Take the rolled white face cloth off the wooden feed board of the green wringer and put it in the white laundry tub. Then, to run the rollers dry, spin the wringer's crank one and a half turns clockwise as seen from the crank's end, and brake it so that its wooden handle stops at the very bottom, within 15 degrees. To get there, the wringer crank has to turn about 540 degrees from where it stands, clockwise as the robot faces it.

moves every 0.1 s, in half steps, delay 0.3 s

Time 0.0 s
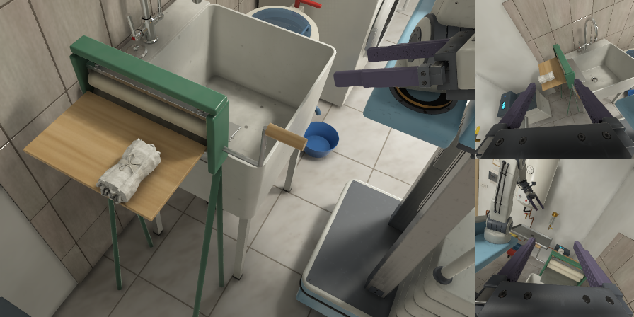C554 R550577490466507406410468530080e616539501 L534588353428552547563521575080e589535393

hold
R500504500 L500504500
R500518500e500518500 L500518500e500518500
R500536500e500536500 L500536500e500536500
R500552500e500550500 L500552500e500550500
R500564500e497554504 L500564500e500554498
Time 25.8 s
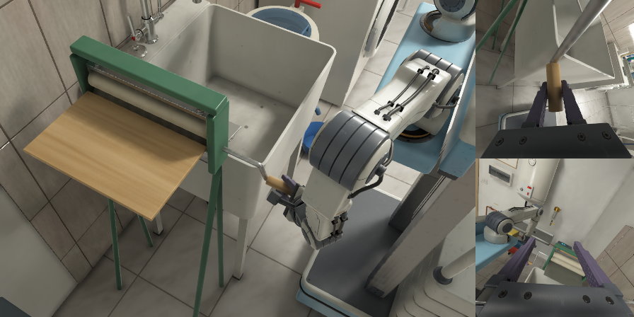C554 R550598490466507406410468530080e616561501 L530726396480559578535430562026e538615340

L488502475493500503500
hold
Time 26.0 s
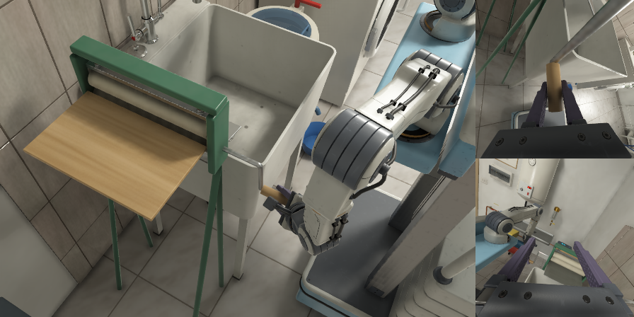C554 R550598490466507406410468530080e616561501 L527728390478564574537436567026e539614340

L497500493
hold
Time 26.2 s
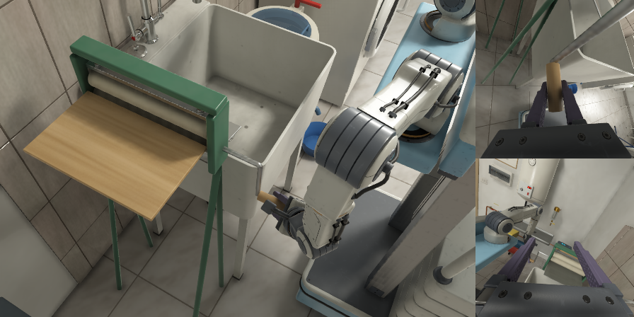C554 R550598490466507406410468530080e616561501 L525728386476566571539439569026e539613340

hold
L499500496500500500540
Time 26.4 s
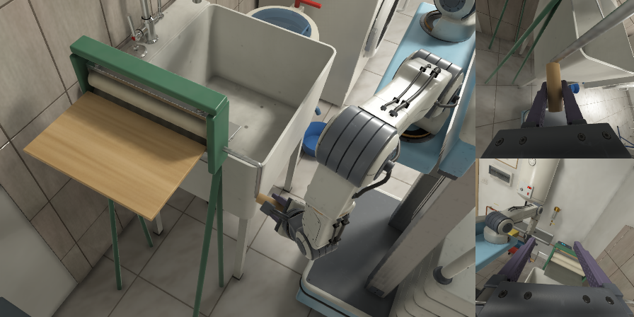C554 R550598490466507406410468530080e616561501 L524728385476567570539441570026e539612340

L499496492500500500540
L506484481502500500535
L512468468
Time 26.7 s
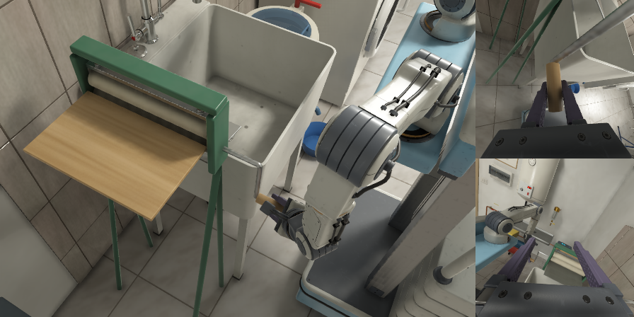C554 R550598490466507406410468530080e616561501 L524728385476567570539441570026e539612340

L520450447
L526436434
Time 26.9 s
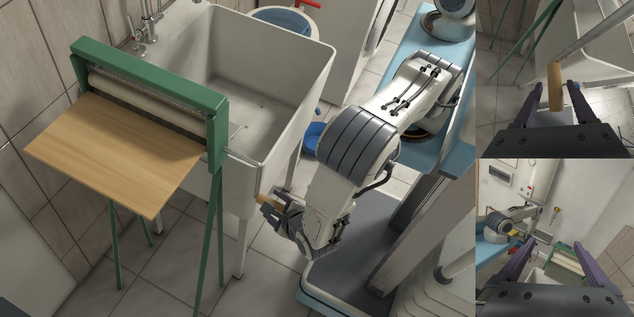C554 R550598490466507406410468530080e616561501 L524728384476567570539441571065e540612340

L528430426
L527432430500500498500
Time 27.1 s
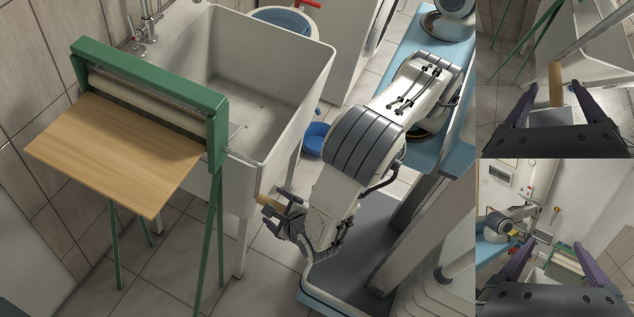C554 R550598490466507406410468530080e616561501 L524726382475567570539441570070e542610339

L521446443
L516460460
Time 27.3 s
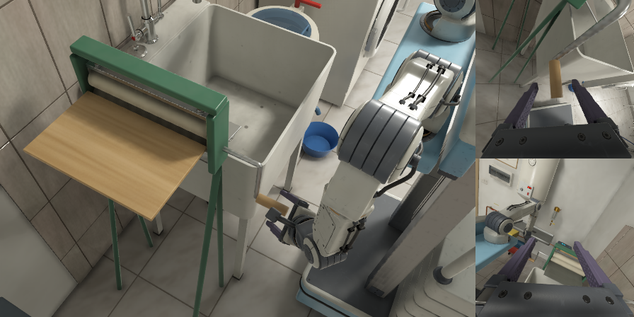C554 R550598490466507406410468530080e616561501 L526721377475567570539441570070e547606338

L508478477
L504490489
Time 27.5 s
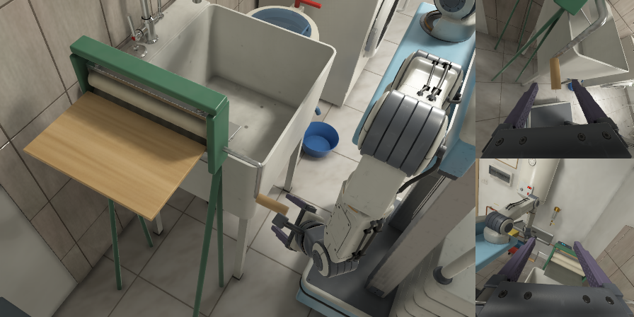C554 R550598490466507406410468530080e616561501 L529715370475567570539441570070e552600337

hold
hold
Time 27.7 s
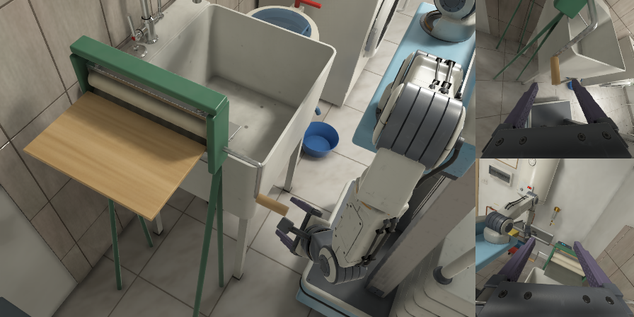C554 R550598490466507406410468530080e616561501 L530711366475567570539440570070e555598338

hold
hold
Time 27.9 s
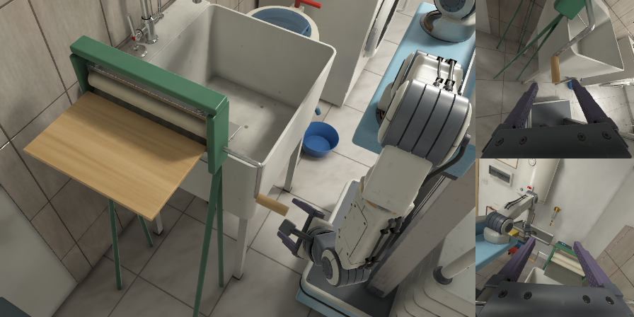C554 R550598490466507406410468530080e616561501 L530710365476567570539440570070e556597338

hold
hold
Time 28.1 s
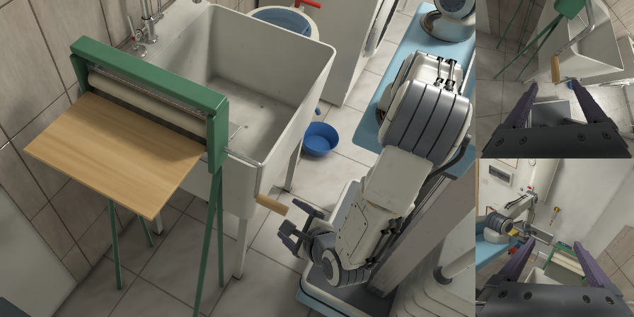C554 R550598490466507406410468530080e616561501 L530710365476567570539440570070e556597338

hold
hold
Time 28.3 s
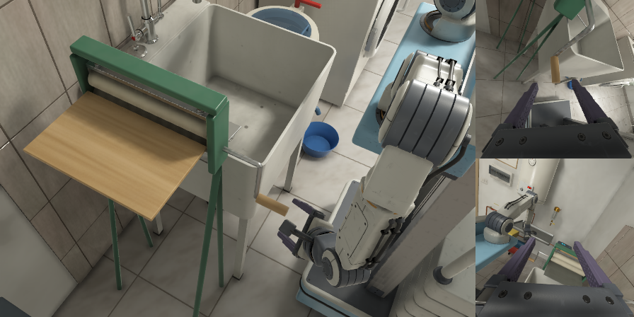C554 R550598490466507406410468530080e616561501 L530710365476567570539440570070e556597338

hold
hold
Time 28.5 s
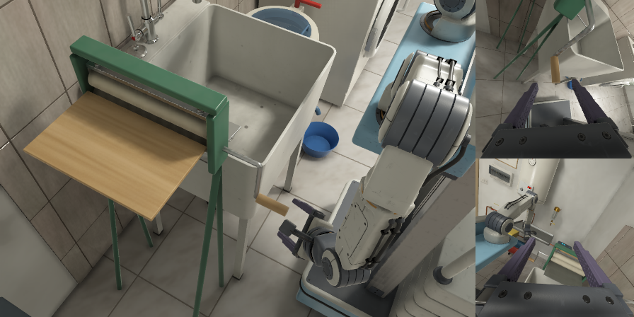C554 R550598490466507406410468530080e616561501 L530710365476567570539440570070e556597337

hold
hold
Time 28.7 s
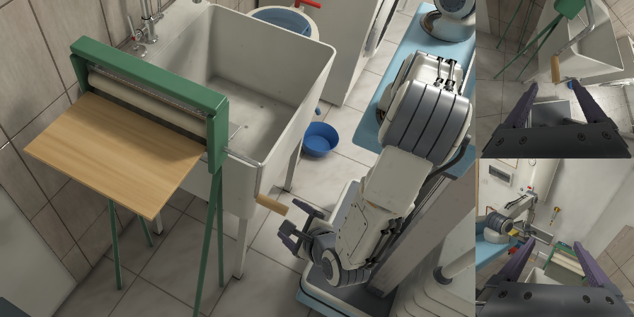C554 R550598490466507406410468530080e616561501 L530710365476567570539440570070e556597337

done
